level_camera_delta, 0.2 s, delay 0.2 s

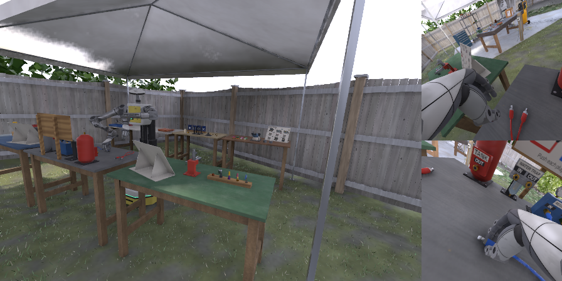R -1225 570 2077, 13 99 -4, -42 2 -91, 12, tips 16 37 134, 26 66 135, 7 66 134, -11 44 68. L -930 364 1864, -16 98 -12, -58 0 81, 28, tips 15 -29 134, 25 -73 135, 7 -73 135, -11 -43 71. Base. Camera 586, 1 19 98, 100 -4 0

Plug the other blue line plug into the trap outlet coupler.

R493463493501506499488t501518494i498489496m500491497r500501495 L500500500500500500499t500501500i501499501m500500500 B500500500
